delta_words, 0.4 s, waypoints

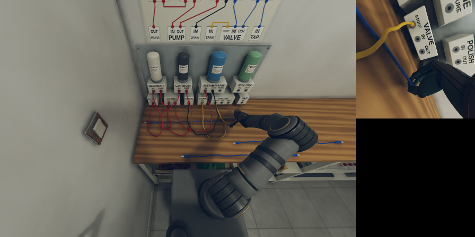R 433 684 541, 38 90 21, -5 -20 98, 9, tips 11 29 104, 21 50 106, 5 50 105. Base. Head 0 52. Camera 1538, 0 79 61, 100 0 0

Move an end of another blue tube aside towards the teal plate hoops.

R right 8 up 25 away 1 close 9t503514495i498491497m499494497 B500500500
